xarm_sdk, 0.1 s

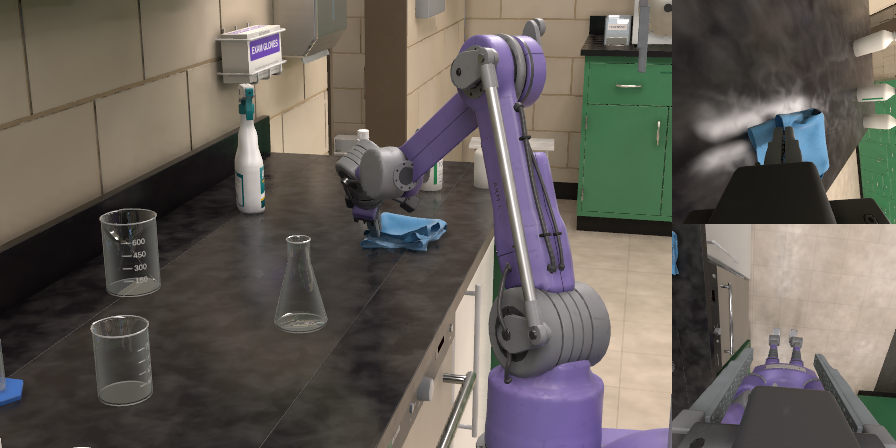R 348 40 369, 0 0 -100, 0 -100 0, 80. L 498 547 29, 72 10 -69, 69 -10 71, 2. Camera -1242 85 578, 91 28 -29, 29 -96 -2
right.set_servo_cartesian([347.9, 39.7, 369.4, 180.0, 0.0, 0.0])
right.set_gripper_position(850)
left.set_servo_cartesian([497.7, 547.2, 28.7, 134.0, -8.1, 89.9])
left.set_gripper_position(18)

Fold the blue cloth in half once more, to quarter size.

right.set_servo_cartesian([347.7, 39.4, 369.5, 180.0, 0.0, 0.0])
left.set_servo_cartesian([478.4, 544.1, 27.4, 132.2, -8.2, 95.6])
left.set_gripper_position(0)
